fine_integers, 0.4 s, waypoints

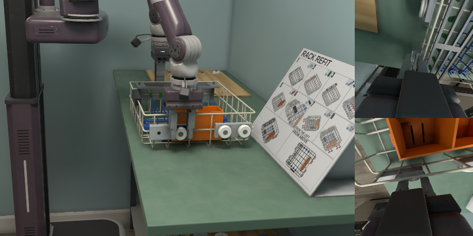R 320 -581 59, 0 0 -100, 100 2 0, 34. L 322 -155 103, 1 0 -100, 3 -100 0, 19. Base. Camera 93 -1662 459, 19 93 -31, 98 -18 4
31987,-58101,5850,-21937,-22441,-42,3439,32234,-15504,10295,-31375,-400,-115,1903,0,0,0

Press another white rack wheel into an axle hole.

32020,-57020,5829,-21900,-22397,-137,2462,32233,-16168,10309,-31403,-410,-118,1960,-1,-1,0
